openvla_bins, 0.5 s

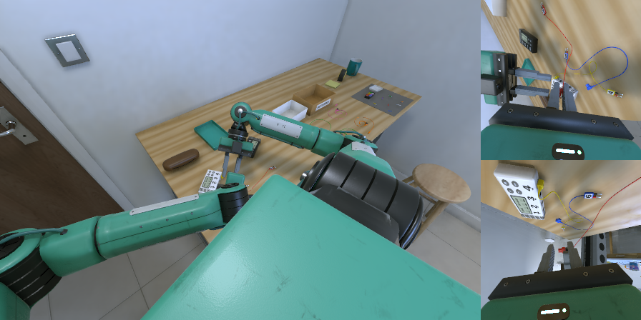R -37 50 666, -21 98 4, 97 20 16, 27. L -29 88 635, -7 -3 100, -21 98 2, 7. Camera 641, 0 -66 -75

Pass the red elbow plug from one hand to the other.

122 123 134 140 63 125 176 120 131 130 105 136 140 1
